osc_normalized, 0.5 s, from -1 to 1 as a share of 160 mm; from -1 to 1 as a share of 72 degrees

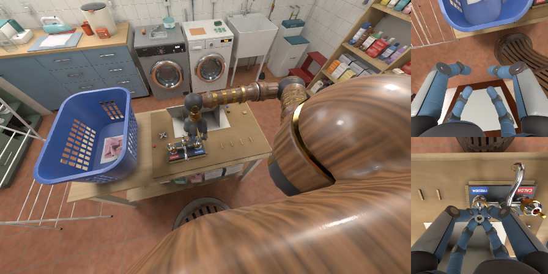R 499 -189 955, 0 0 -100, 87 50 0, 19, tips 0 -19 179, 19 0 179, 0 20 179, -19 0 180. L 386 480 1306, 0 0 -100, 34 -94 0, 60, tips 0 40 178, 40 0 178, 0 -40 179, -40 0 178. Base. Head -28 58. Camera 95 -31 1658, 46 -25 -85, -47 -88 0

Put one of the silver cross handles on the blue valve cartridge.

[0.000, 0.000, -0.073, 0.000, 0.000, 0.000, 0.95, 0.000, 0.000, 0.000, 0.010, -0.002, 0.005, 0.000, 0.007, 0.002, 0.000, 0.000, 0.000, 0.000, 0.000, 0.000, 0.000, 0.000, 0.000, 0.39, 0.000, 0.000, 0.000, 0.000, 0.000, 0.000, 0.000, 0.000, 0.000, 0.000, 0.000, 0.000, 0.000, 0.000, 0.000, 0.000, 0.000]
